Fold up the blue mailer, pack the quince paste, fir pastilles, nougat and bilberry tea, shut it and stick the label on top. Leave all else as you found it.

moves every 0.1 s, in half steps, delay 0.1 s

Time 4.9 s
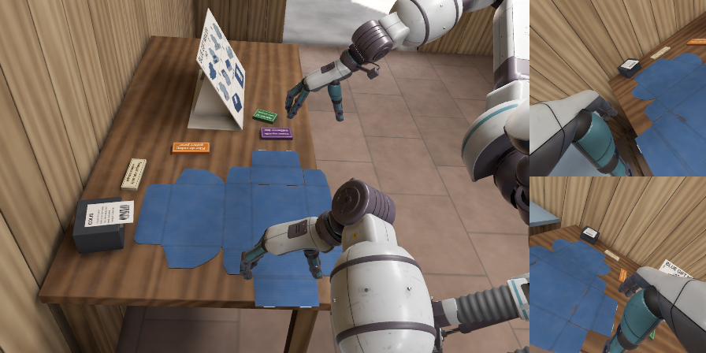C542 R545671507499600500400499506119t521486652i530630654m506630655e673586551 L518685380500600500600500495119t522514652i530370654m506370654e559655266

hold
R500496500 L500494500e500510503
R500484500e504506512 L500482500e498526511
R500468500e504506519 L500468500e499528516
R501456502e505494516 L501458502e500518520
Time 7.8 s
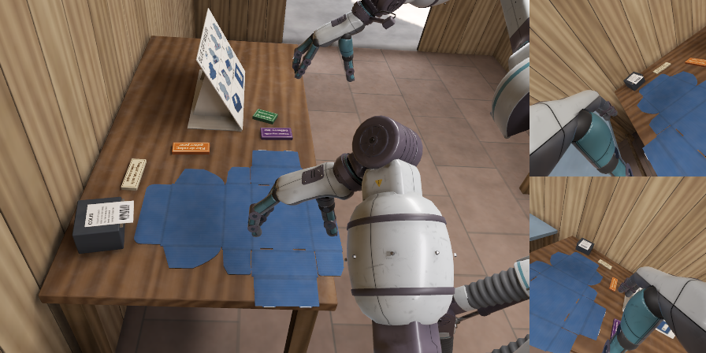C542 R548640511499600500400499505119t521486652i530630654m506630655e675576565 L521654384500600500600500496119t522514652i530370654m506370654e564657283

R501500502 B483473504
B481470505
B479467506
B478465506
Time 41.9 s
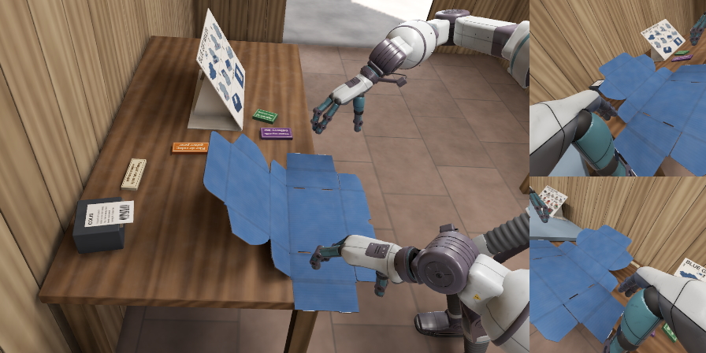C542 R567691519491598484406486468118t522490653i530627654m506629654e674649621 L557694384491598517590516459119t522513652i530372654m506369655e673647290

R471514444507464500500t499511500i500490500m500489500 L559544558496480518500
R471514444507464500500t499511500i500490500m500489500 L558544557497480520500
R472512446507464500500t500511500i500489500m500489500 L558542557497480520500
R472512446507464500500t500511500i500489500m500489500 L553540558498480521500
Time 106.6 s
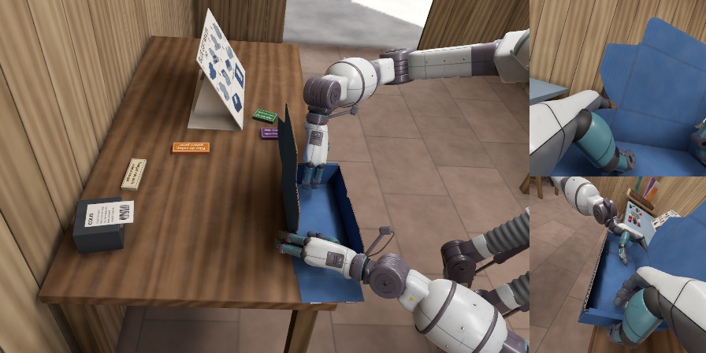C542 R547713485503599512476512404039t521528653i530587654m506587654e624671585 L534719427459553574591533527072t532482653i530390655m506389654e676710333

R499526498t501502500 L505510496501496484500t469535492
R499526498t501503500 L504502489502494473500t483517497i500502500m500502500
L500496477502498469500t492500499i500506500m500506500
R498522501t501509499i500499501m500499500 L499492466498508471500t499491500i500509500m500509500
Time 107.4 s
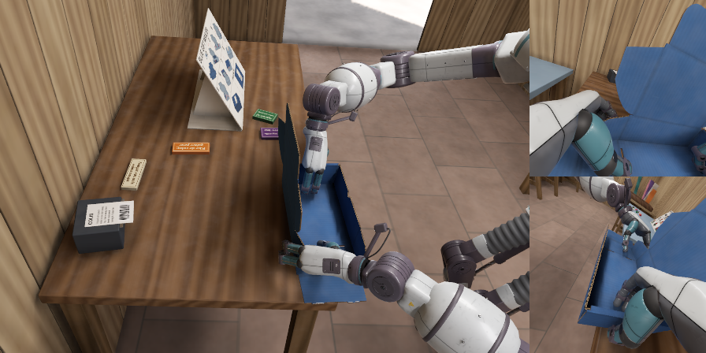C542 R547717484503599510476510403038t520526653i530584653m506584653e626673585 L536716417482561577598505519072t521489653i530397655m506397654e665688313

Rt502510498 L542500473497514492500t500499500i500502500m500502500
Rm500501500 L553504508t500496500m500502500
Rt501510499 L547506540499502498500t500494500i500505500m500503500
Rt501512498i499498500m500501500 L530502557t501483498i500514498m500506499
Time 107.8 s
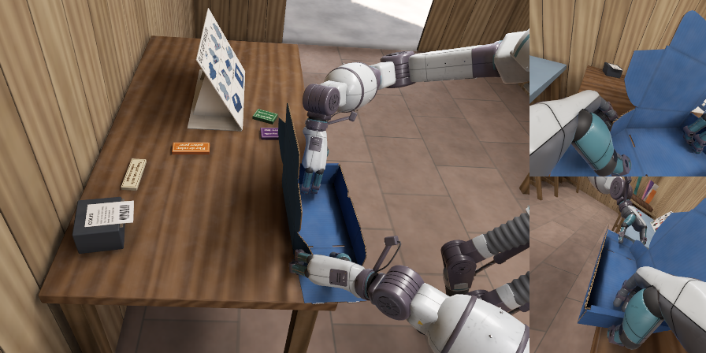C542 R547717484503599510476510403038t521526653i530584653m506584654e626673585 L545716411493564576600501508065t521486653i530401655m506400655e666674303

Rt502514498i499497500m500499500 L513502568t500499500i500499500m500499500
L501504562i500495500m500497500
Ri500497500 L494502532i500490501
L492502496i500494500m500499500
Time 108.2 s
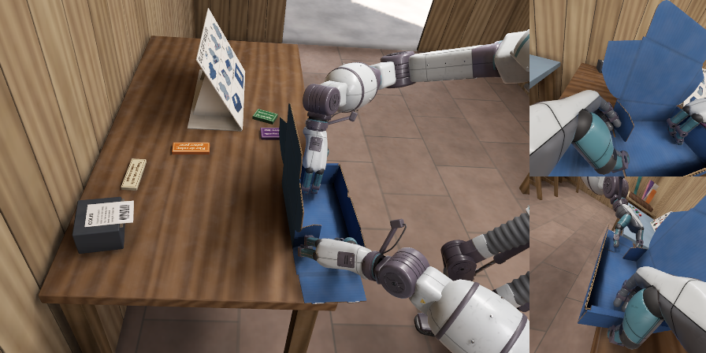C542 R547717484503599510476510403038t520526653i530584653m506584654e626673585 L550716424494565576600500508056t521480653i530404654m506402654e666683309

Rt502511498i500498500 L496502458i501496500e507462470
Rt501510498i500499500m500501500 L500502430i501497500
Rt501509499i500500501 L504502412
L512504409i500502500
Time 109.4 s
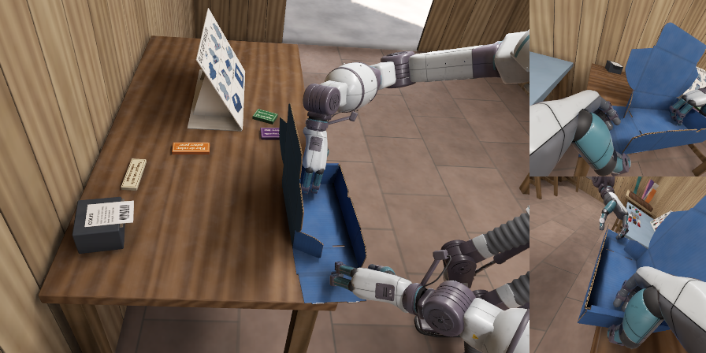C542 R547717484502599510476510403038t521526654i530583653m506585654e625673585 L568716404494565576600501508062t521483653i530400655m506401654e684662293

L432502519e446530525
Rt501509499i500502501 L434500519t500503500i500498500m500497500
Rt502512498i500499500m500499500 L443498530497500500500t500507500i500494500m500494500
Rt502513498 L456494545492500499500t500510499i500491500m500491500
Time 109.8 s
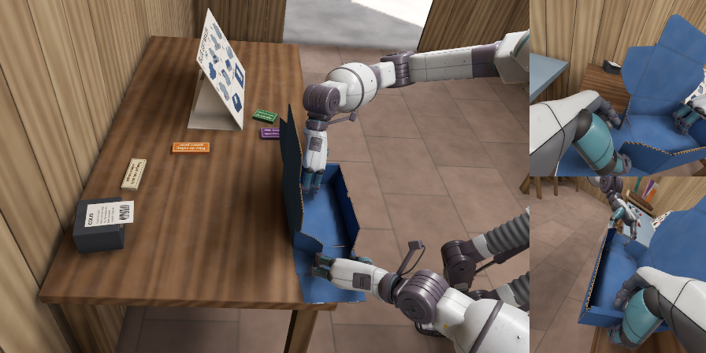C542 R547717484503599510476511403038t520526653i530583653m506585653e625673585 L555716410494564576600500507065t521485653i530400655m506400654e673670298

L474484552482500499500t501514499i500490500m500490500
L488478554474500499500t502512499i500492500m500492500
L495484554472498499500t502509500i500494500
L496492555472498499500t503505500i500495500
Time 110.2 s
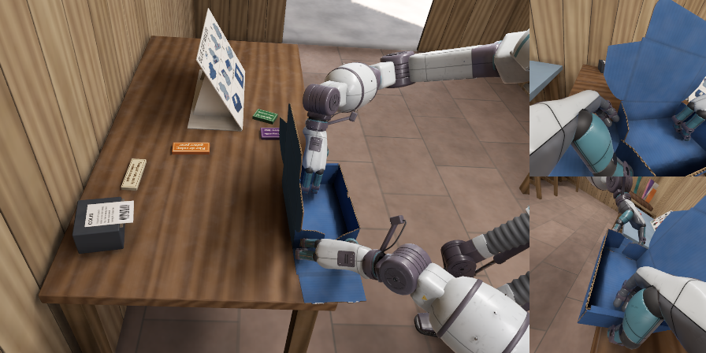C542 R547717484503599510476511403037t521526653i530583653m506584653e625673585 L549714420496573568600500506090t520499652i530389655m506389654e663678306

L495496554472500499500t503502500
Rt502511498i500500501 L496496551474500499500t504501500
L496498541482500499500t502492501i501504500m500502500
L497498520t501484502i500509501m500503500
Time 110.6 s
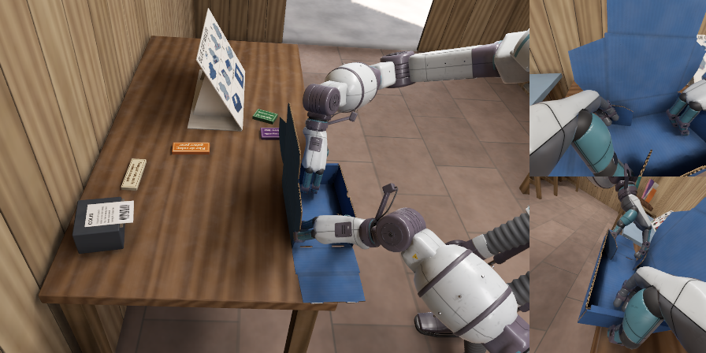C542 R547717484503599510476511404037t521527653i530583653m506584653e625673585 L549712430496585553600500507095t521502652i529386655m506388654e652684316

L500504480510500500500t501481501i500512500m500503500e524486475
Rt501510499 L504508442528500501500t500489500i500506500m500501500
Rt501509499 L505508416534500502500t500499500i500499500m500498500
Ri500500501m500501501 L504502409534500502500t500506500i500494500
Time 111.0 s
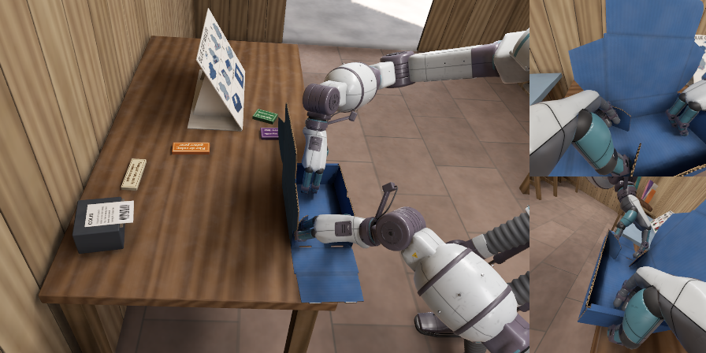C542 R547717484503599510476510403037t521527653i530584653m506584653e626673585 L549713427496582557600500507070t522484654i530397655m505392654e655682313

Rt501508499i500501501 L504496405530500503500t500507499i500497499m500501500
R501520502t501507499i500502501 L504494412521500502500t500508499i500496499m500499500
Rt501506499i500503501m500502500 L500496447513500500500t500508500i500495500m500497500
Rt501505499 L498502484t500506500
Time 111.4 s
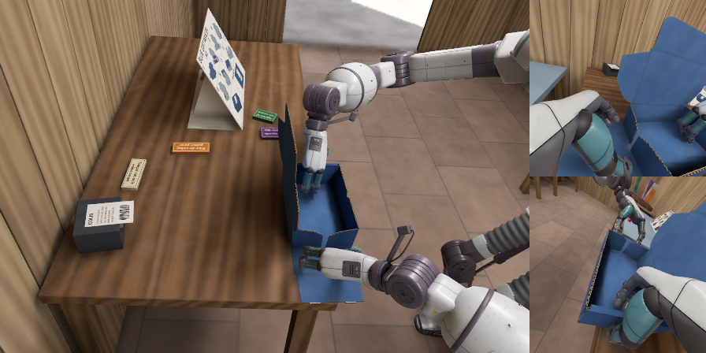C542 R547717484502599510476510404037t521526653i530583653m506584654e626673585 L550711408494569573600501507079t522491653i530392654m505391654e670669299

Ri500504501 Li500497500
Rt501507499i500503501
Rt501510499i500501501m500500501
Rt501514498i500498500m500498500 L499502498
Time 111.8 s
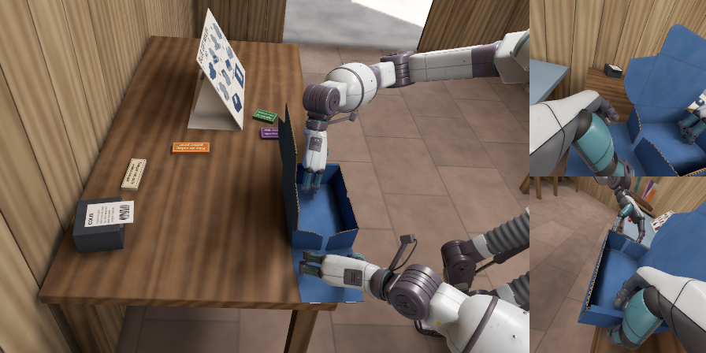C542 R547717484503599510476510403038t521526653i530583653m506585653e626673585 L550711406495567574600500507089t521497653i530387655m505387654e671668298

Rt502515498 L513506488503494500500e516480485
Rt501513498i500499500m500499500 L535508474506488501500e544470475
Rt501511498i500500501m500501500 L548508464507484502500e566476475
Rt501508499i500501501 L551508464508482501500
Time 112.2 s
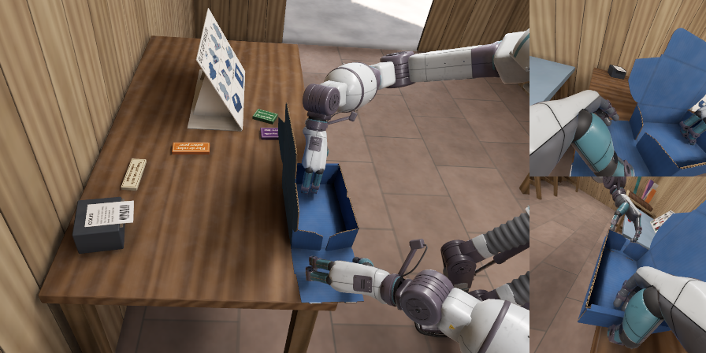C542 R547717484503599510476510403036t521527653i530583653m506583654e626673585 L555711402490565575599501513089t521497653i530387655m505387654e675664295

Rt501507499i500502501m500502500 L544508469508484501500
Rt501506499 L538508471508486501500
L537508472507488502500
Rt501507499 L538508474507488502500
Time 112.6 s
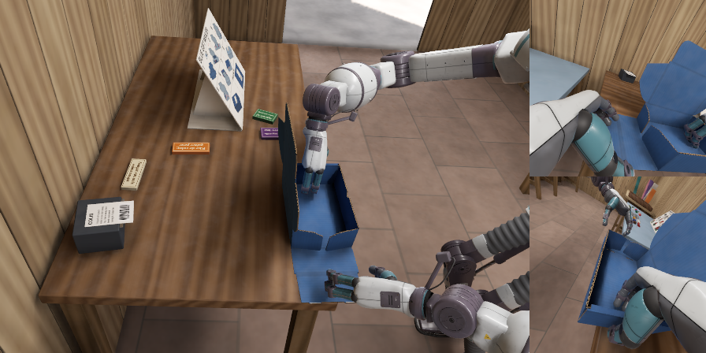C542 R547717484503599510476510403038t521526653i530583653m506585653e626673585 L565712395479560577597501525089t521497653i530387655m505387654e690663292

Rt501510499i500501501m500500501 L538508474508486501500
Rt502512498i500499501m500499500 L538508474508486501500
L538508471507486502500
Rt501510498i500500501 L538508471507486502500
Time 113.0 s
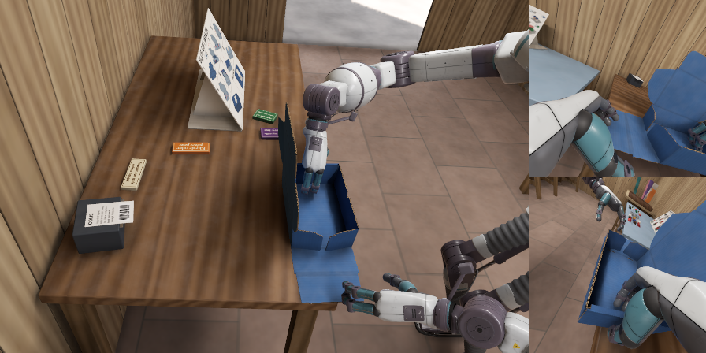C542 R547717484503599510476510403037t521526653i530583653m506585654e626673585 L573713389470556578594502535089t521497653i530387655m505387654e706665293

Rt501509499i500501501m500501501 L538518471507486500500
Rt501507499i500502501 L543538470508484501500
L538560474507486502500
Rt501506499i500503501m500502500 L523576490504492502500e548552544
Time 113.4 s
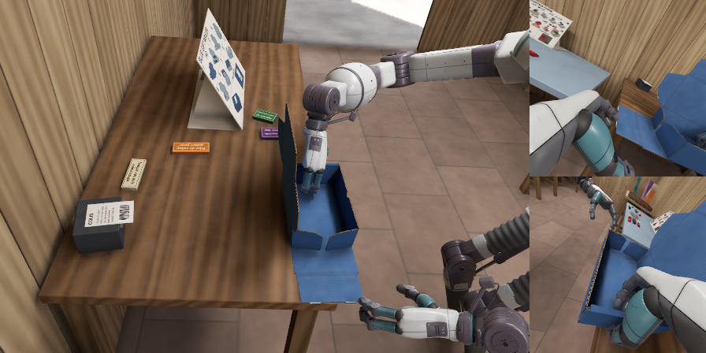C542 R547717484503599510476510403037t520526653i530583653m506584654e626673585 L583719382461551577589500545090t521497653i530387655m505387654e725672300

Rt501505499i500504501 L502572513
Rt501504499 L491546534
Rt501506499i500503501 L489514546
Rt501510499i500501501m500500501 L492496549499504498500
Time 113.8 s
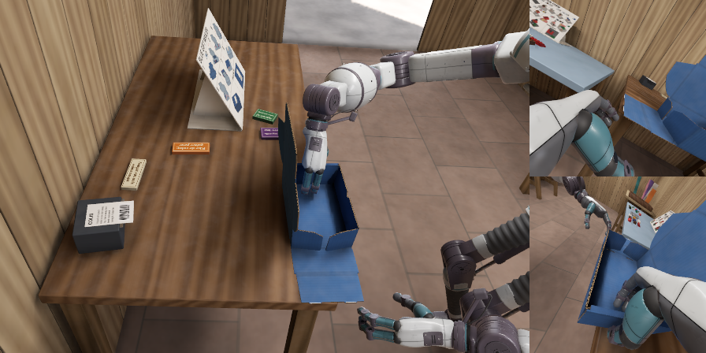C542 R547717484503599510476510403038t520525653i530583653m506585653e626673585 L584730387459550577588501547090t521497653i530387655m505387654e731683308

Rt502515498i500499500m500498500 L493480538496510498500
Rt502517497i500496500 L492454513495518496500e449442446
Rt502515497i500497500 L493436498492524496500e436400421
Rt502512498i500499500 L490430497492528496500e421376414
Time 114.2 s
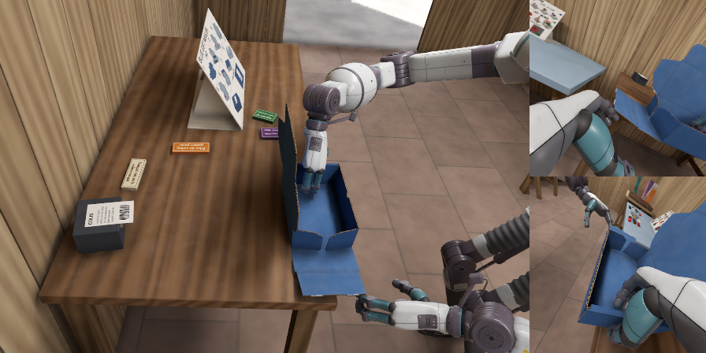C542 R547717484503599510476510403036t520527653i530583653m506583653e625673585 L583723393467552579592501538090t521497653i530387654m505387654e724682305

Rt502510498i500500501m500501500 L489430508490526497500e426396435
Rt501508499i500501501m500502501 L488432521484518499500e449446468
Rt501507499i500502501 L488438534480508503500e470502497
L486444545476498508500i501500500e478552521
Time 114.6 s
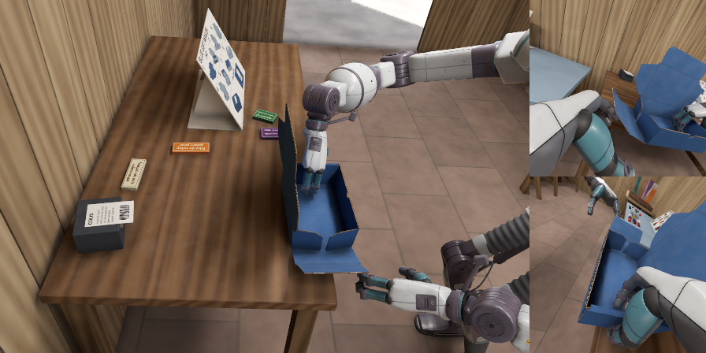C542 R547717484503599510476510403037t520526653i530583653m506584654e626673585 L581709395480561577597502524089t521497653i529387655m505387654e710663293

L485450554473494510500e473586540
L484458562471492512500e460600553
Rt501507499 L482466566472492513500
L482476569472494516500
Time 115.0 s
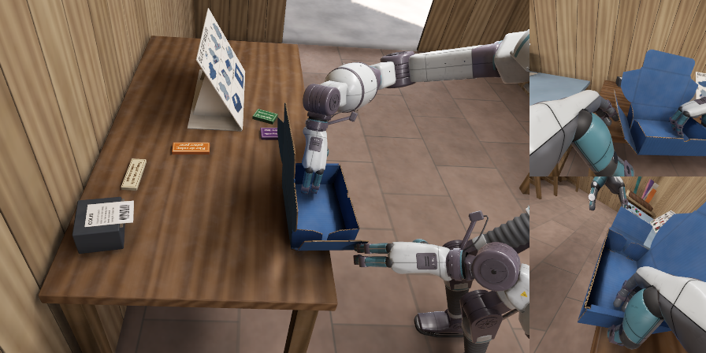C542 R547717484502599510476510403037t520526653i530583653m506584654e626673585 L578699407471573562595515527089t521497653i530387655m505387654e704678300

L481484564473498518500t500497500i500503500m500503500
L476492545477508520500t500493500i500505500m500506500
L474500525483516520500t500495500i500505500m500505500
L472506509487522522500t500495500i500505500m500505500
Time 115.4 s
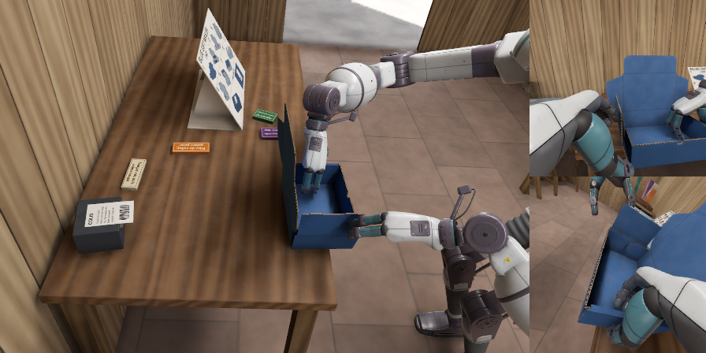C542 R547717484502599510476510403037t520526653i530583653m506584654e626673585 L574696418462578549592532521081t522493653i530391654m505391654e693695313

L470508503488526524500t500495500i500505500m500505500
L468506501489526526500i500504500e492460466
L470508500491526524500t500498500m500501500e490466473
L471512504489522526500t500489500i500508500m500504500e494486489
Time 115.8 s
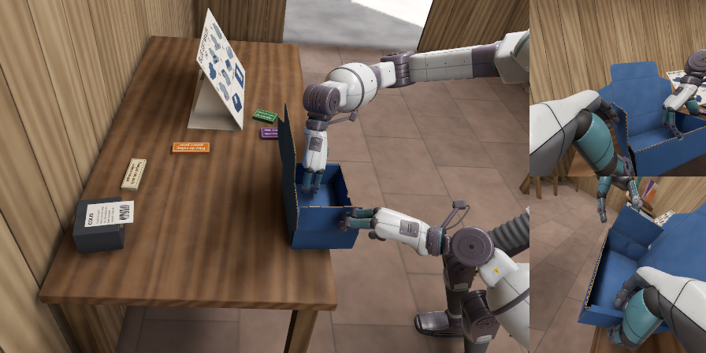C542 R547717484502599510476510403037t520526653i530583653m506584654e626673585 L567696418457576549587550500071t522488653i529397654m505397654e690690308

L473516510489516528500t501480498i500513499m500507499
L475520516490508533500t499500500i500499500m500501500
L478524521491504532500t499508500i501493500
L484522522491510524500i501489501
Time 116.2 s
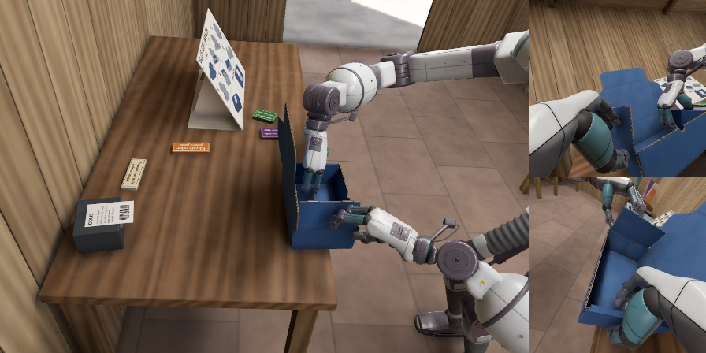C542 R547717484502599510476510403037t520526653i530583653m506584654e626673585 L562700421445569547573567486056t522478653i529404654m505400654e691692310

L490514520486520515500i501492500
L493508518485528506500
L496506515486530501500
L498504511485528496500i501500500
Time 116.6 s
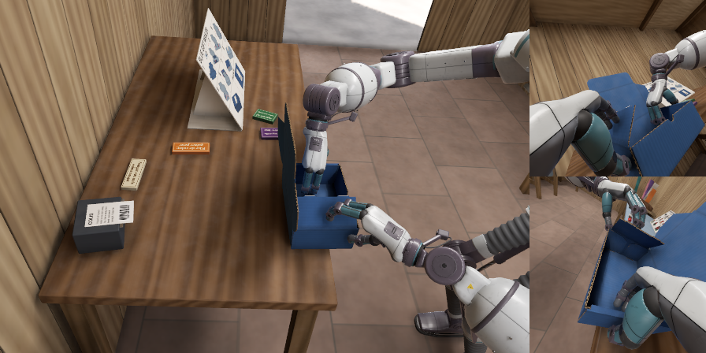C542 R547717484502599510476511403037t520526653i530583653m506584654e626673585 L560701425445568549562572469070t521486653i529394654m505398654e686690309

L499504508485524494500i501502500
L495504506486520491500t501500500i501503501e434412465
L495506506486516491500i501504501
L498506507484514489500i501504501
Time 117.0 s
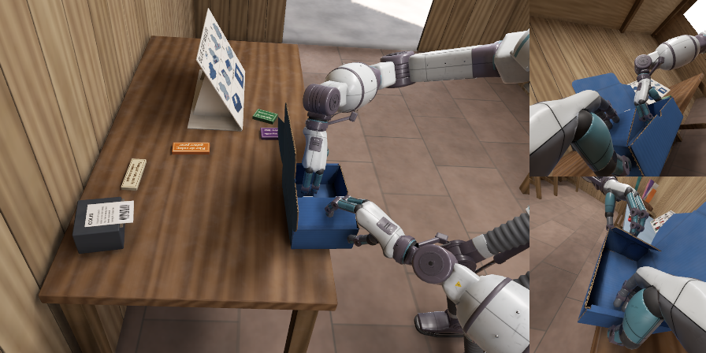C542 R547717484502599510476510403037t520526653i530583653m506584654e626673585 L560702427456575549558566452070t521487653i530394655m505398654e672671300

L498506507483514490500i501505500e441426484
L495506506482512489500t500496500i500501500m500501500
L494508509480510487500t500499500i500503499m500499500e443442500
L493508510478510487500e445452506
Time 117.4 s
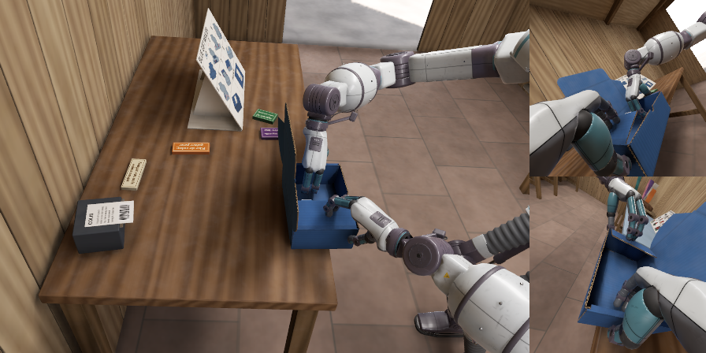C542 R547717484502599510476510403037t520526653i530583653m506584654e625673585 L560703428465583543557555439067t521485653i530396655m505398654e660657297

Rt501508499 L492514513472510483500t500502500e441466514
L490516513470506480500i499500500e436474521
L486516511469502478500
L484518509469498476500
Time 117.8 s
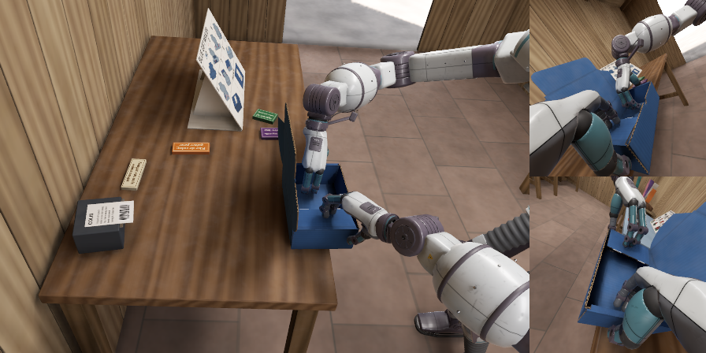C542 R547717484502599510476510403037t520526653i530583653m506584654e626673585 L560706430478594527559535427068t521486653i530398654m505397654e648649299

L485518506471490474500
L488520504475486476500m501501501
L491514502485492486500
hold
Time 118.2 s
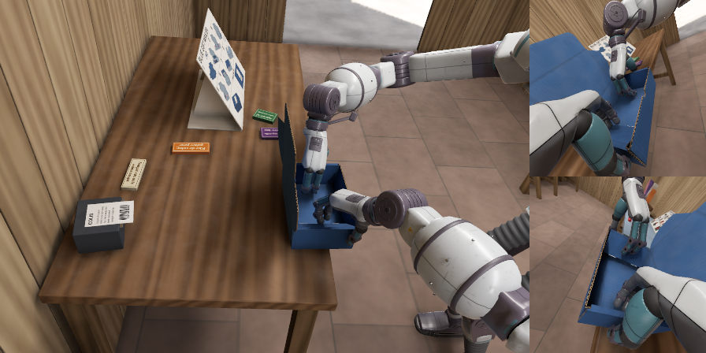C542 R547717484502599510476510403037t520526653i530583653m506584654e625673585 L558710431493599508568510427069t521486653i529398654m506396655e635648306

Lm500502500
Lm499502500
L496504501t500498500i500502500m499501499
L493508498498500497500t500495500i500503500m499502499
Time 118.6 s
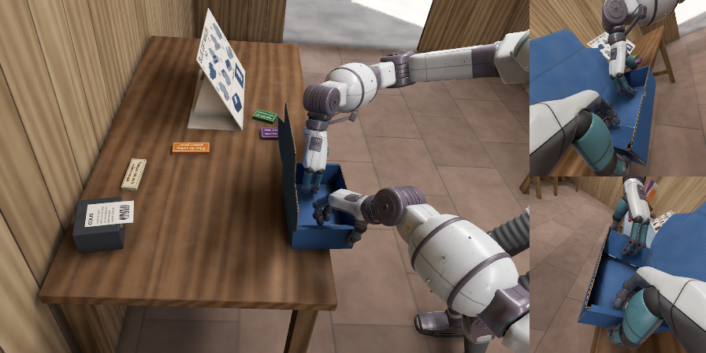C542 R547717484502599510476510403037t520526653i530583653m506584654e626673585 L558710431493600507568509427069t521486653i529398654m507396655e633648307

L492512496494504495500t500493500i500504500
L491514494492504493500m499502500
L491516494492504493500
L491516494495506494500
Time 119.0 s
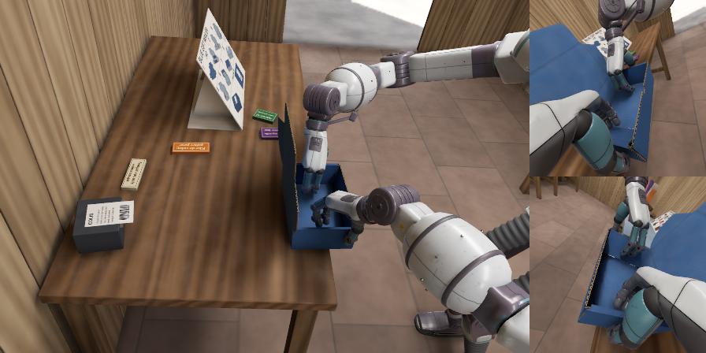C542 R547717484502599510476510403037t520526653i530583653m506584654e626673585 L557712430497600503566504425060t521480653i529402654m506397654e631648309

L489514496495512494500
L486514495496518498500
L484512499499524498500
L483512498499528498500
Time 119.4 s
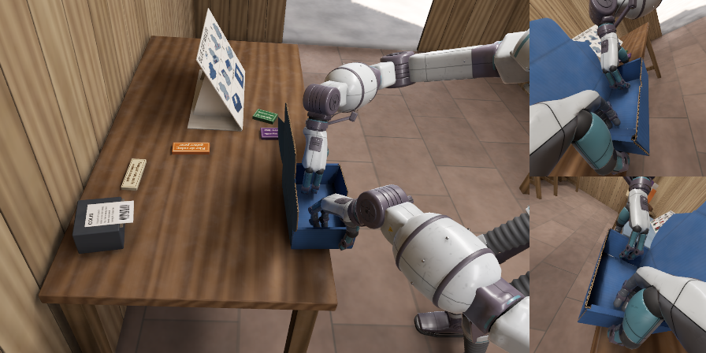C542 R547717484502599510476510403037t520526653i530583653m506584654e626673585 L555714429499600500557500418059t521480653i529402654m506397654e629647310

L483512498500530500500m500501500e484490509
L485514496500528500500
L486512498500526497500
L488508497500518497500
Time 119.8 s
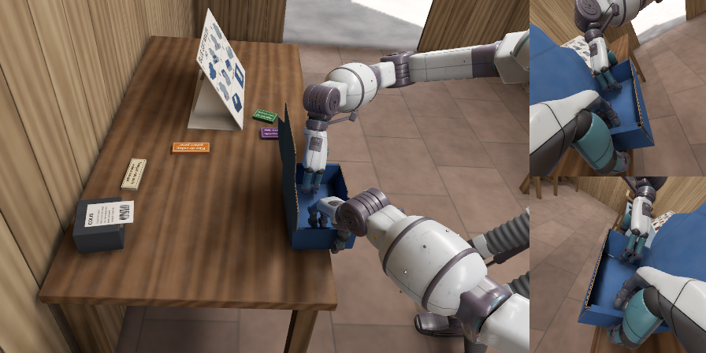C542 R547717484502599510476510403037t520526653i530583653m506584654e626673585 L552717428499600500538500407059t521479653i529402654m506398654e626646312

L491504494500510500500t500496500i500504500m500505500
L495504494
L497504492502500499500
L497502492t500497500i500503500m500505500
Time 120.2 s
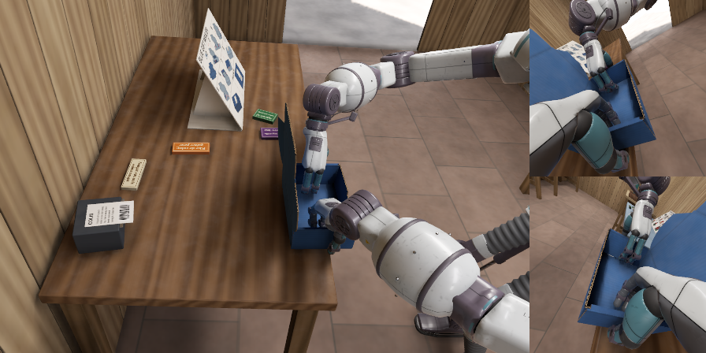C542 R547717484502599510476510403037t520526653i530583653m506584654e626673585 L551717428499600500531501405054t521476653i529405654m506400654e625646313

L497502492501500502500i500503500
L497502492501500502500t500497500i500503500m500505500
L497502492t500497500i500504500m500505500
L497500492502500499500m500505499
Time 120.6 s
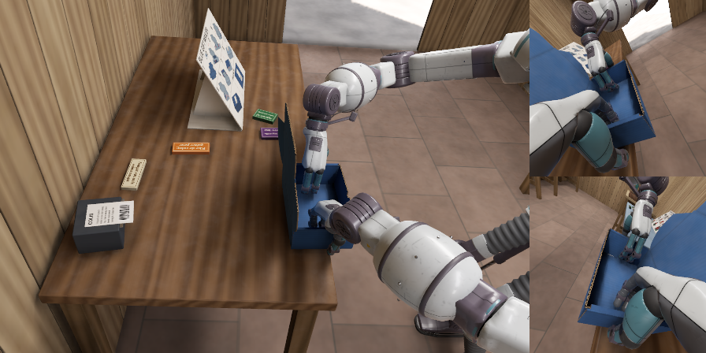C542 R547717484502599510476510403037t520526653i530583653m506584654e626673585 L551717426499600502531502405048t522474653i529408654m506402655e626646312

L497502492t500496499i500504499m500506499
Lt500495499i500505499m500506499
Lt500495499i500505499m500506499
Lt500495499i500505499m500506499
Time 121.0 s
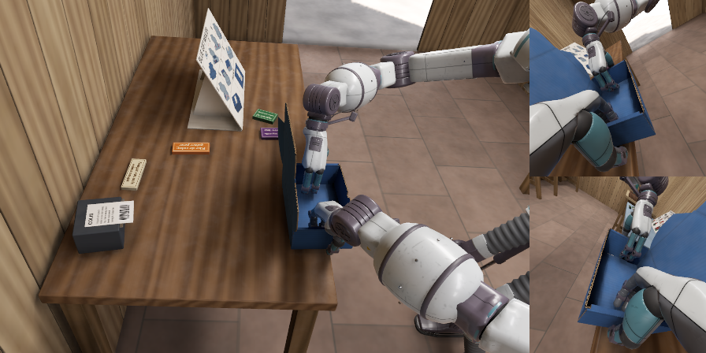C542 R547717484502599510476510403037t520526653i530583653m506584654e626673585 L551717426499600502530503405041t522469652i529410654m506405655e627646312

Lt500495499i500506499m500506499
Lt500495499i500507499m500507499
Lt500496499m500507499
L499502498t500495499i500507499m500507499
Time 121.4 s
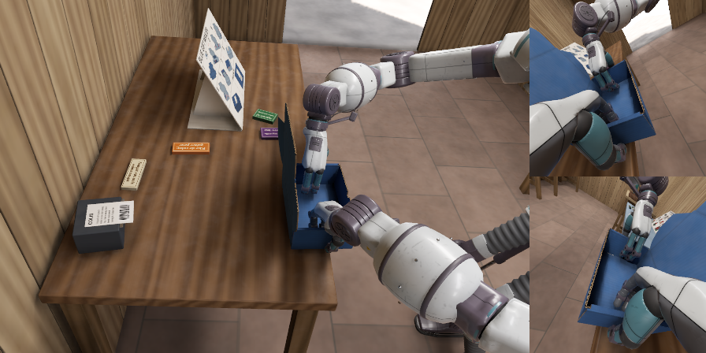C542 R547717484502599510476510403037t520526653i530583653m506584654e626673585 L551717426499600502530503405033t522463651i530413654m506407655e626646312

Lt500495500i500508499m500508499
Lt501495500i500508499
Lt501494499i500509498m500508498
L498502497503498500500t501493498i500510498m500509498
